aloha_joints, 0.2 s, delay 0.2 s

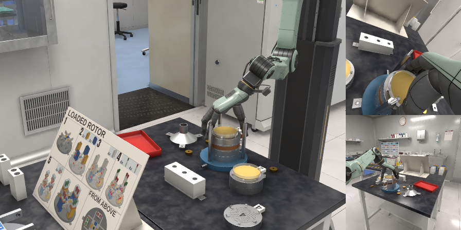R joints -14 2 103 -29 -81 56, 572 35 107, 4 5 -100, 73 -68 0, 115, tips 19 -13 147, 27 125 149, 5 126 150, -16 127 145. Torso joints 773. Base. Camera 1739 797 749, -70 -61 -38, -66 76 0
[-0.240, 0.032, 1.804, -0.498, -1.420, 0.980, 1.00, 0.019, -0.013, 0.147, 0.027, 0.125, 0.149, 0.005, 0.126, 0.150, -0.016, 0.127, 0.145, 0.773, 0.000, 0.000, 0.000]

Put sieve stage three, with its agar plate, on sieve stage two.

[-0.240, 0.032, 1.804, -0.498, -1.420, 0.980, 0.92, 0.019, -0.004, 0.149, 0.027, 0.117, 0.150, 0.005, 0.121, 0.150, -0.016, 0.122, 0.145, 0.773, 0.000, 0.000, 0.000]
